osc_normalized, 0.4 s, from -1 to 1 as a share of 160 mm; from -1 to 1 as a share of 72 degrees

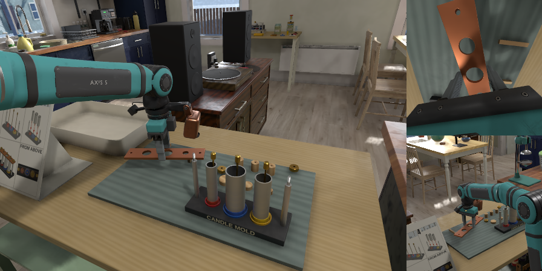R 699 -133 78, 0 -1 -100, 97 24 0, 55. Camera 120 -495 489, 82 32 -48, 34 -94 -5

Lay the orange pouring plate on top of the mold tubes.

[-0.051, -0.101, 0.206, -0.003, 0.009, 0.227, 0.20]
